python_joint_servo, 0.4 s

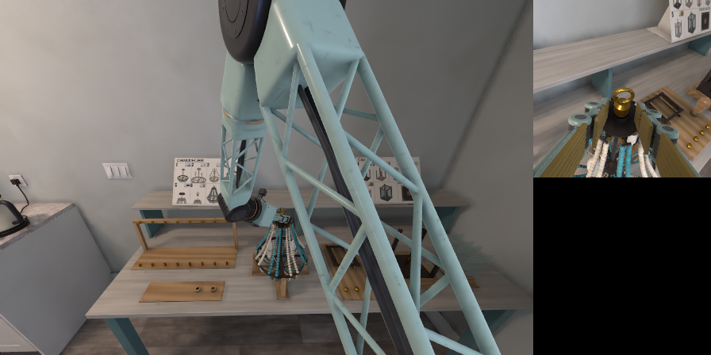R joints -31 31 125 -90 49 -30, 756 133 386, 61 -52 -60, -65 -76 0, 45. Torso joints 192. Base. Camera 72 209 907, 91 -1 -42, -1 -100 0
arm.servo_j([-0.535, 0.549, 2.184, -1.570, 0.858, -0.518])
arm.gripper.move(0.045)
torso.move(0.192)
base.move(0.000, 0.000, 0.000)

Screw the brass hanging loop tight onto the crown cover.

arm.servo_j([-0.454, 0.520, 1.989, -1.008, 0.778, -0.970])
